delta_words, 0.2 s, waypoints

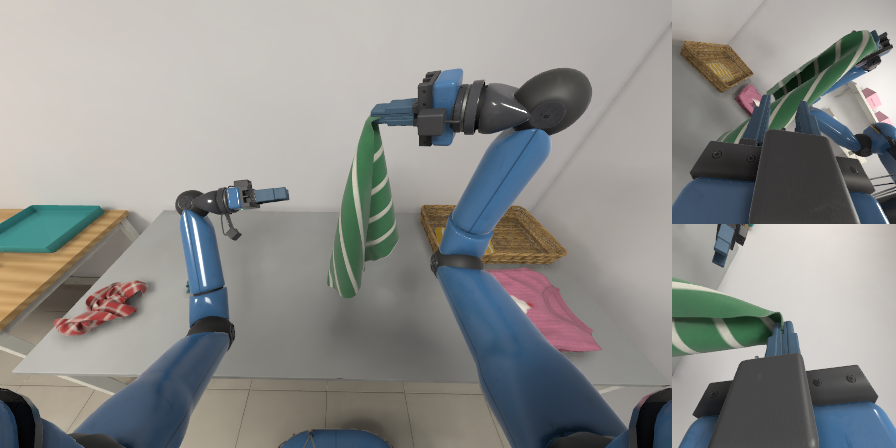R 79 121 425, -83 20 53, -29 -95 -9, 2. L -137 331 481, 99 -5 14, 8 -64 -76, 36. Base. Head 0 42. Camera 1600, 0 67 74, 100 0 0

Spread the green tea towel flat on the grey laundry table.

R up 2 near 1 tipnear 1 ccw 1 close 2 L right 9 down 6 tipnear 8 cw 3 tipright 4 B500500500 E500501
